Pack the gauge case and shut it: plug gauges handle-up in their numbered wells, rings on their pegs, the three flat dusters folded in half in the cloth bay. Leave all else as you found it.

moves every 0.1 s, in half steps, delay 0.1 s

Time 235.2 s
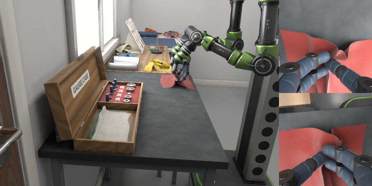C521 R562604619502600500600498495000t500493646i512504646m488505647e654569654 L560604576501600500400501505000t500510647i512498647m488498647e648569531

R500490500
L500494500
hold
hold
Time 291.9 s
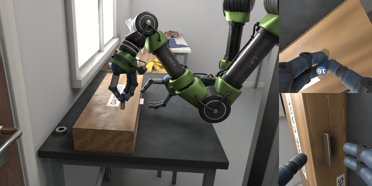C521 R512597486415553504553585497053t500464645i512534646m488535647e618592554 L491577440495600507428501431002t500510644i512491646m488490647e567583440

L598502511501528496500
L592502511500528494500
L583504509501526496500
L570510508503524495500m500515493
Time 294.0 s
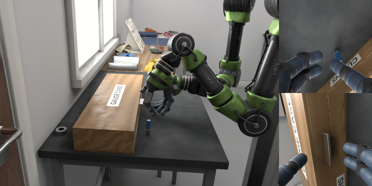C521 R512597486415553504553585497053t500464645i512534646m488535647e618592553 L519590443502600510411506454027t500523646i512478647m488479647e596592437

L487458499m500491500
L479464499500498500500t500503500
L473474501500494500500
L463484501501488502500
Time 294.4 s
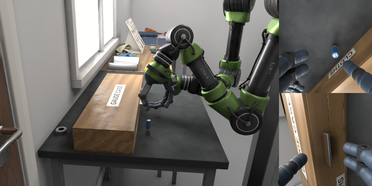C521 R512597486415553504553585497053t500464645i512534646m488535647e618592553 L517585443502600510411506454051t500535645i512467647m488467647e591591438

L452492500499482504500
L438496502499476504500
L426500501499474504500
L414500502500470506500
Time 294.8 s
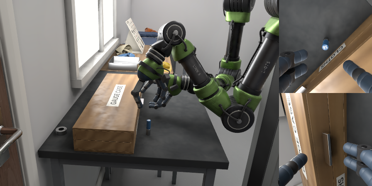C521 R512597486415553504553585497053t500464645i512534646m488535647e618592553 L510583443500600510415505447052t500535646i512466647m488466647e584589439

L407500500500468506500
L402500499500468506500
L401500499500468506500
L401500501500468506500
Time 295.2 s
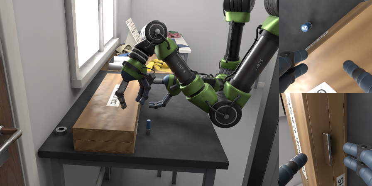C521 R512597486415553504553585497053t500464645i512534646m488535647e618592554 L493583443495599509427503432052t500535646i512466647m488466647e571585441

L403500501500468506500
L407500502500466506500
L411500501499466504500
L414502502499464504500
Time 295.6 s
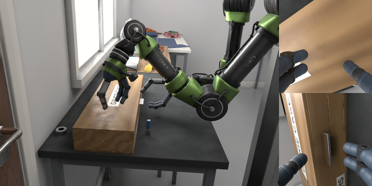C521 R512597486415553504553585497053t500464645i512534646m488535647e618592554 L479584443492599508439501421052t500535646i512466647m488466647e562580442

L416502501499464504500
L416502501499464502500
L416502501501464502500
L416502501501464502500
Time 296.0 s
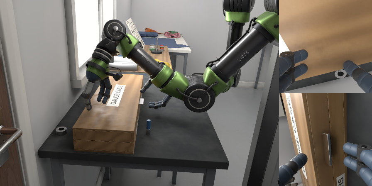C521 R512597486415553504553585497053t500464645i512534646m488535647e618592554 L464584443489599505456500410052t500535646i512466647m488466647e552573444

L416502501501462502500
L418502501499464502500
L424502501499464502500
L438502500499468502500
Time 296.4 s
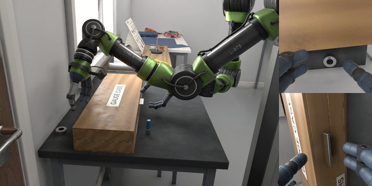C521 R512597486415553504553585497053t500464645i512534646m488535647e618592554 L450585443488599503475500403052t500535646i512466647m488466647e540563446

L455502501501472502500
L465506501501480502500
L469512500501486502500
L471522499
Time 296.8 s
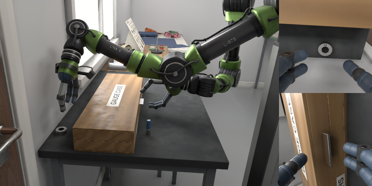C521 R512597486415553504553585497053t500464645i512534646m488535647e618592554 L441586443487599501492500400052t500535646i512466647m488466647e532554447

L475532500
L482540501
L488544501
L494542500
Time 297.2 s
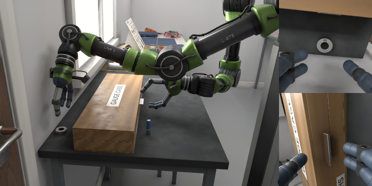C521 R512597486415553504553585497053t500464645i512534646m488535647e618592554 L436591442487599500495500400052t500535646i512466647m488466647e529549447

L496540501
L498536501
L500534500
L500530500
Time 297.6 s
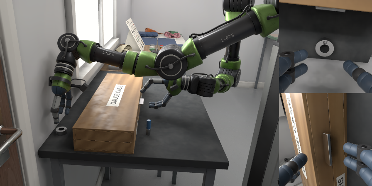C521 R512597486415553504553585497053t500464645i512534646m488535647e618592554 L435598442487599500495500400052t500535646i512466647m488466647e529549447

L502530499
L502528499
L502528501
L502524501
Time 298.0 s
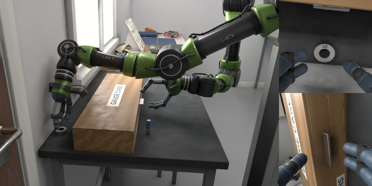C521 R512597486415553504553585497053t500464645i512534646m488535647e618592554 L435603442487599500495500400052t500535646i512466647m488466647e529549447

L502522501
hold
hold
hold
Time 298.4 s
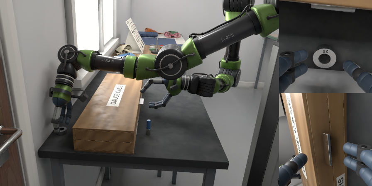C521 R512597486415553504553585497053t500464645i512534646m488535647e618592554 L435607443487599500495500400052t500535646i512466647m488466647e529548447

hold
L504502499
L504506499
L504510499
L504510499
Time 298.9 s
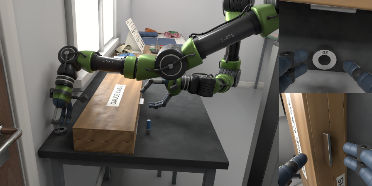C521 R512597486415553504553585497053t500464645i512534646m488535647e618592554 L435608443487599500495500400052t500535646i512466647m488466647e529549447

L504510499
L504510499
L502508499
L502506499
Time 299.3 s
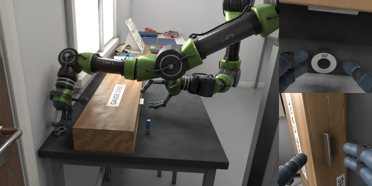C521 R512597486415553504553585497053t500464645i512534646m488535647e618592554 L435610442486599500495500400052t500535646i512466647m488466647e529549447

hold
hold
hold
Lt500496500i500505500m500505500
Lt500495500
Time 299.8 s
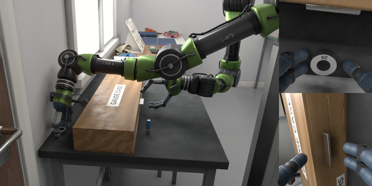C521 R512597486415553504553585497053t500464645i512534646m488535647e618592554 L435611442486599500495500400052t500535646i512466647m488466647e529548447

Lt500495500i500505500m500506500
Lt500495500i500506500m500506500
Lt500495500i500506500m500506500
Lt500495500i500506500m500506500
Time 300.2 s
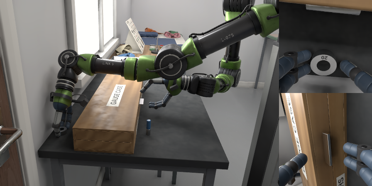C521 R512597486415553504553585497053t500464645i512534646m488535647e618592554 L435611442486599500495500400041t500530646i512471647m488472647e529548447

Lt500495500i500506500m500501500
Lt500495500i500506500
Lt500497499i500503499m500504499
Lt500492497i500507498m500509498
Lt500489496i500509497m500511497
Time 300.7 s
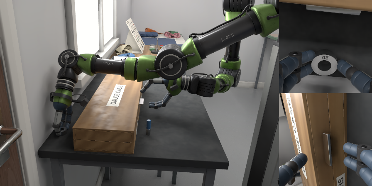C521 R512597486415553504553585497053t500464645i512534646m488535647e618592554 L435611442486599500495500400032t500525646i512476648m488475647e529548447

Li500509497m500509497
Lt500489497i500510497m500510497
hold
hold
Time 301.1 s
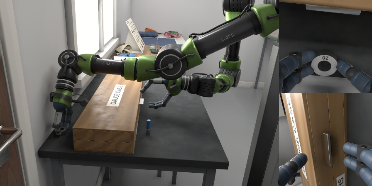C521 R512597486415553504553585497053t500464645i512534646m488535647e618592554 L435611442487599501495500400030t500524645i512477647m488476647e529548447

L504492501
L504486501
L506478500
L506472500
L506470500
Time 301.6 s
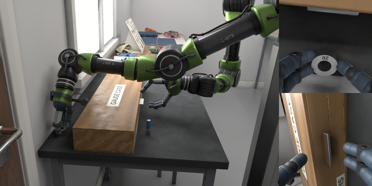C521 R512597486415553504553585497053t500464645i512534646m488535647e618592554 L435610442486599500495500400030t500524645i512477647m488477647e529549447

L504468499
L504472499t500487496i500511497m500511497
L504476499t500486495i500512496m500512496
Lt500485495i500513496m500513496
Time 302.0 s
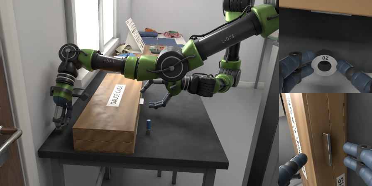C521 R512597486415553504553585497053t500464645i512534646m488535647e618592554 L435605442486599500495500400030t500524645i512477647m488477647e530550447

L504490501
hold
hold
hold
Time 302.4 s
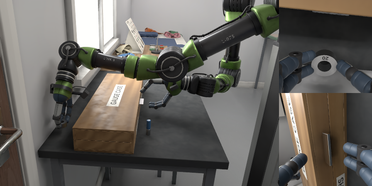C521 R512597486415553504553585497053t500464645i512534646m488535647e618592554 L436603442486599500495500400029t500524645i512477647m488477647e530550447

L502492499
L504484499
R500498500 L504476499
L506468500
R498498501 L508464500
